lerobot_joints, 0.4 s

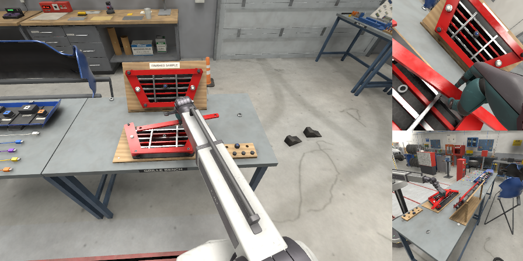R joints -17 88 176 -5 -51 7, 784 226 95, 0 -1 -100, 98 20 0, 11, tips 15 23 122, 16 65 123, 7 33 70, -8 29 64, -17 31 56. Torso joints 695. Base. Head -3 47. Camera 34 168 803, 68 -4 -73, -5 -100 0
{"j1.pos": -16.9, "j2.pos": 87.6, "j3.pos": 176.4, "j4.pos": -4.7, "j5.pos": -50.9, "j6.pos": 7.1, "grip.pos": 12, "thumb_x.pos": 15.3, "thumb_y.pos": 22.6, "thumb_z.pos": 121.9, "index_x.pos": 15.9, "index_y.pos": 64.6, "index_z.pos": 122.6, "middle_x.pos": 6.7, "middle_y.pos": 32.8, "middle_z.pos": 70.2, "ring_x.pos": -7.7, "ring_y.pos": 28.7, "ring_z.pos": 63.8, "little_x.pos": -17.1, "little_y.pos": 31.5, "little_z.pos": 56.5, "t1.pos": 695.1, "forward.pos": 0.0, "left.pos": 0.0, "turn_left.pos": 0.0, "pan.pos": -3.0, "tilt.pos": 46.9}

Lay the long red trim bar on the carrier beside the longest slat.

{"j1.pos": -24.1, "j2.pos": 87.3, "j3.pos": 239.5, "j4.pos": -17.3, "j5.pos": -53.5, "j6.pos": 28.8, "grip.pos": 0, "thumb_x.pos": 16.6, "thumb_y.pos": 35.4, "thumb_z.pos": 119.0, "index_x.pos": 17.1, "index_y.pos": 54.7, "index_z.pos": 120.8, "middle_x.pos": 6.7, "middle_y.pos": 32.3, "middle_z.pos": 70.5, "ring_x.pos": -7.8, "ring_y.pos": 28.7, "ring_z.pos": 62.9, "little_x.pos": -16.5, "little_y.pos": 31.2, "little_z.pos": 57.5, "t1.pos": 695.1, "forward.pos": -0.2, "left.pos": -0.3, "turn_left.pos": 0.0, "pan.pos": -3.1, "tilt.pos": 46.9}
